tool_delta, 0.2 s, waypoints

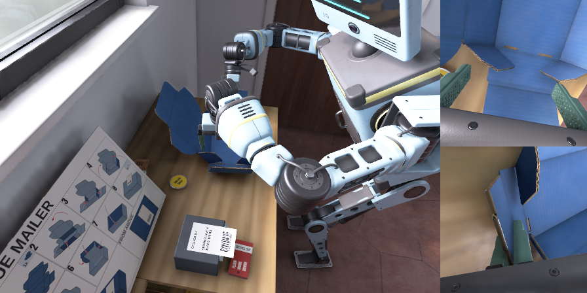R 73 654 923, -1 88 -47, -2 -47 -88, 2. L 30 603 623, 4 99 9, 100 -4 -3, 110. Base. Camera 719, 3 70 72, 100 -4 0

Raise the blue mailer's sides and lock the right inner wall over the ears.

R500500500501500500498 L506497512500500500500 B499500500
